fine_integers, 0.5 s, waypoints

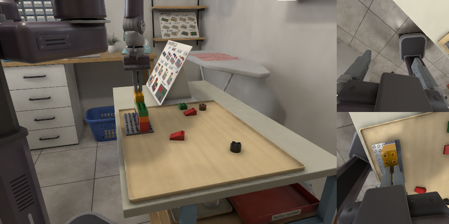R 316 -135 130, -1 0 -100, 70 -71 0, 7. L 412 262 310, -1 0 -100, -27 -96 0, 94. Base. Camera -341 -677 362, 79 49 -37, 52 -85 -2
31628,-13536,13038,-29045,-11948,110,699,41178,26248,31019,31104,-4300,-120,9400,0,0,0

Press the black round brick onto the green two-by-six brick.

31514,-13546,13236,-29041,-11927,116,850,41058,26255,31110,31114,-4300,-107,9400,3,4,0
